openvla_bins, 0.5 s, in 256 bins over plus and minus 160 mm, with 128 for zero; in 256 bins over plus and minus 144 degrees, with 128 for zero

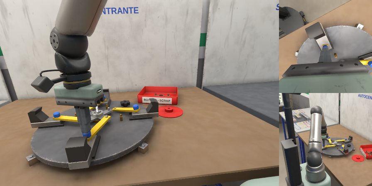R -148 96 376, 4 95 29, -97 -3 24, 0. Camera 287, -5 -95 -30

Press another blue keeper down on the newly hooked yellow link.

128 118 126 128 128 128 0
